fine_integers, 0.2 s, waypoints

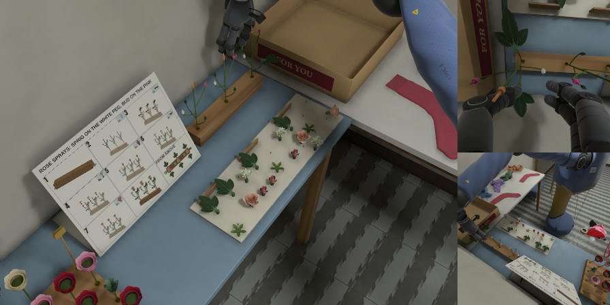R 283 -1196 177, 5 -4 -100, 84 54 2, 44, tips 0 -34 177, 15 33 178, -15 32 178. Base. Camera 730 -60 1183, -22 -58 -78, -94 35 0
28287,-119635,17736,14797,26979,-245,4351,0,-3358,17669,1517,3255,17817,-1517,3231,17808,0,0,0

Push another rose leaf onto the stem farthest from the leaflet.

28284,-119278,17558,14786,26970,-185,4519,0,-3557,17751,1517,3186,17813,-1517,3204,17798,-4,-6,-1
